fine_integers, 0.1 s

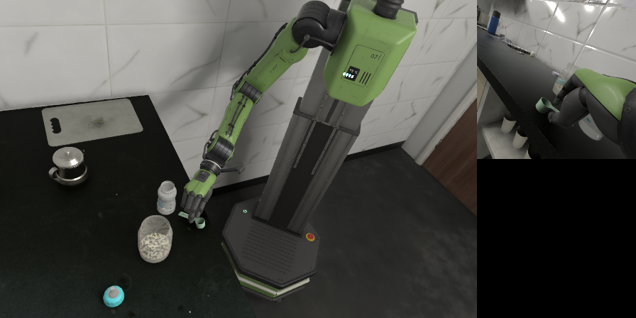R 493 -294 21, 52 7 -85, 84 -19 50, 7, tips 15 31 124, 15 64 126, 6 43 74, -10 40 66. Camera 1062 -133 854, -72 -10 -69, -31 93 19
49265,-29369,2093,21197,17771,6691,744,1535,3129,12370,1520,6415,12558,645,4332,7433,-998,4026,6604

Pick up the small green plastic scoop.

49355,-29432,1807,21224,17810,6601,1065,1450,2741,12470,1506,6456,12560,641,4321,7431,-998,4039,6569
